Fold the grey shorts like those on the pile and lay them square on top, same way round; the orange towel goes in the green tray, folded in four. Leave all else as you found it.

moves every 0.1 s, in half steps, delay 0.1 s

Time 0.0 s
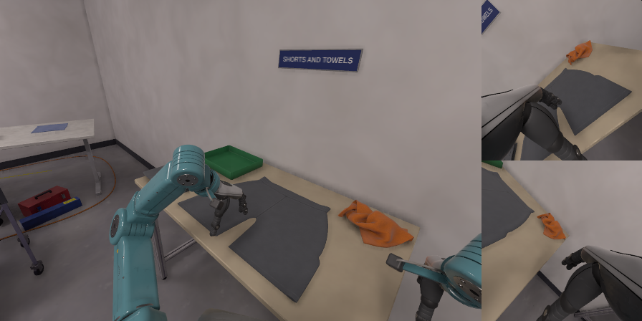C524 R590598317500600500566500575096t515488623i521606624m504606625e613590253 L495594368500600500434500425096t515512623i521394624m504394625e431598365

hold
E509510
E530534
E554563
E570581
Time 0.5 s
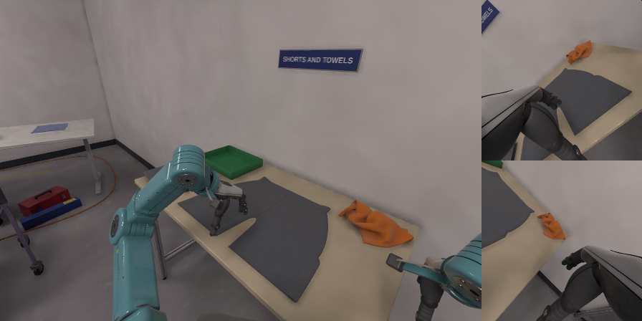C524 R590598317500600500566500575096t515488623i521606624m504606625e613590253 L495594368500600500434500425096t515512623i521394624m504394625e431598365

E568579
E548556
hold
hold
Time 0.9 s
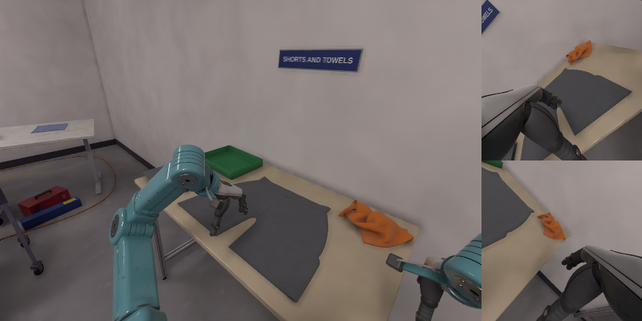C524 R589598317500600500566500575096t515488623i521606624m504606625e613590253 L495594368500600500434500425096t515512623i521394624m504394625e431598365

hold
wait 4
R500502500
L500502500
Re501496496 Le492496497
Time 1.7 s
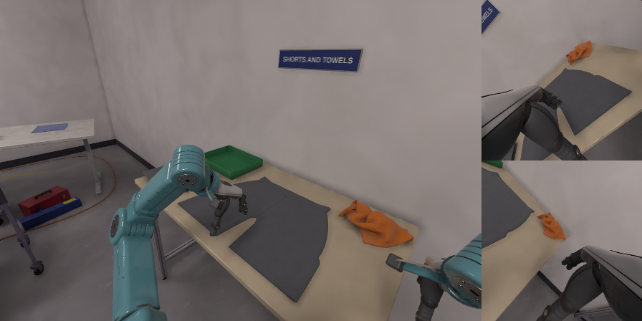C524 R589598317500600500566500575096t515488623i521606624m504606625e613590253 L495594368500600500434500425096t515512623i521394624m504394625e431598365

Le487494494
R500500500e499492492 L500500500e485490492
Re499492490 Le485488490
Re500488488 Le481486489
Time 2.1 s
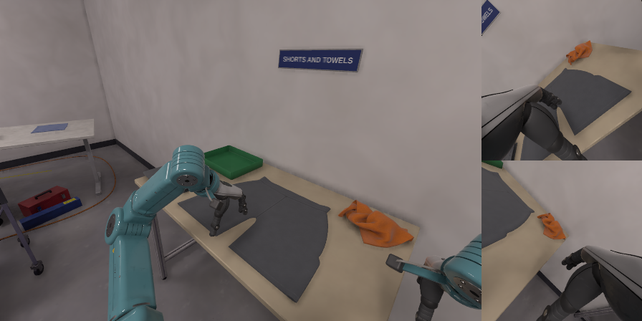C524 R589598317500600500566500575096t515488623i521606624m504606625e613588251 L495595368500600500434500425096t515512623i521394624m504394625e429597364

R500502500e500488488 Le477484489
Re498486486 L500502500e478480487
Re498484484 Le476478484
Re498484484 Le474476484
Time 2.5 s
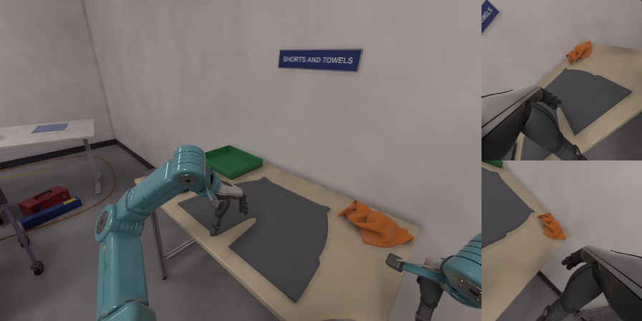C524 R590598317500600500566500575096t515488623i521606624m504606625e613585249 L496595369500600500434500425096t515512623i521394624m504394625e425593361

Re496482483 Le476476482
Re496480483 Le476472482
Re496482485 Le478474483
Re496484485 Le480476485
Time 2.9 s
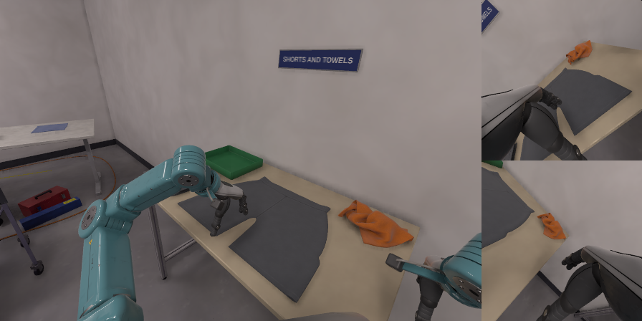C524 R590598317500600500566500575096t515488623i521606624m504606625e612581245 L496595368500600500434500425096t515512623i521394624m504394625e420588357

Re494480485 Le480472485
Re494480485 Le478470483
Re494480485 Le480470483
Re494480485 Le482470485
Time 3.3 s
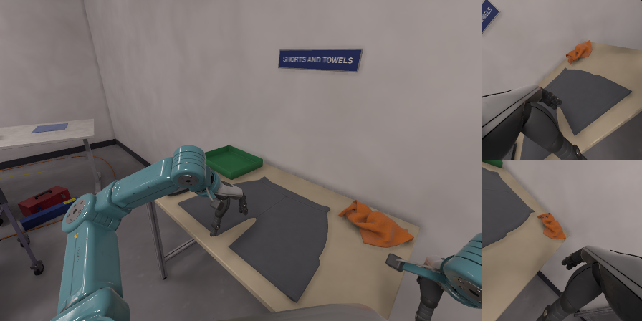C524 R590598317500600500566500575096t515488623i521606624m504606625e611577242 L495595369500600500434500425096t515512623i521394624m504394625e415582354

Re494478485 Le482468485
Re494480487 Le484470486
R500498500e494480487 Le486472488
Re494480487 L500500500e488472488
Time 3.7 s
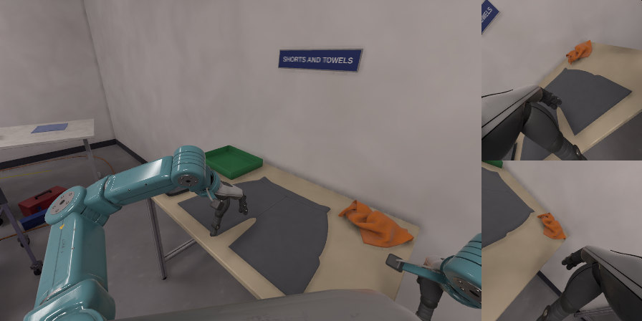C524 R590599317500600500566500575096t515488623i521606624m504606625e610573239 L496595369500600500434500425096t515512623i521394624m504394625e412575351

Re493480489 L498498500e488470488
Re493480489 Le489472490
Re493480489 L500498500e491472491
R498498500e493480491 Le491472491
